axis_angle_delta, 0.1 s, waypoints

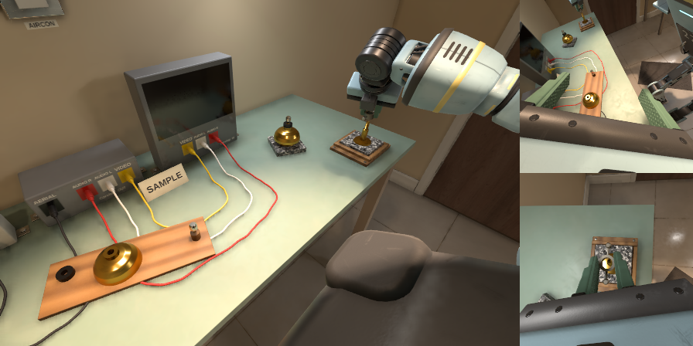R 419 -709 923, 12 -58 -81, -98 -21 0, 23. L 453 90 1083, -17 -85 -51, -81 41 -42, 110. Base. Camera 204 -61 1219, 54 -55 -64, -72 -70 0

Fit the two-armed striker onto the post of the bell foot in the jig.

right position: -0.1 -0.4 -3.7; rotation: -0.44 -0.31 0.84 0.4; gripper: 0.0
base: 0.0 0.0 0.0
